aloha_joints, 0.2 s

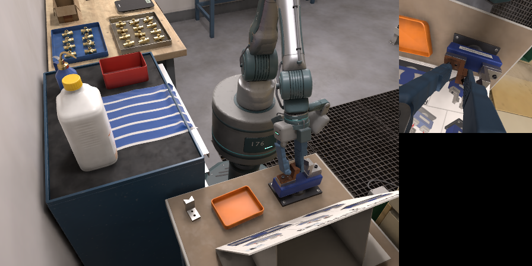R joints 7 6 127 13 28 -26, 501 -35 113, 36 6 -93, -15 99 0, 30. Torso joints 104. Base. Camera 1045 -416 841, -71 12 -69, 19 98 -2
[0.128, 0.097, 2.212, 0.221, 0.481, -0.456, 0.33, 0.104, 0.000, 0.000, 0.000]

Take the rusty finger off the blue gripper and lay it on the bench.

[0.128, 0.097, 2.212, 0.221, 0.481, -0.455, 0.03, 0.104, 0.000, 0.000, 0.000]
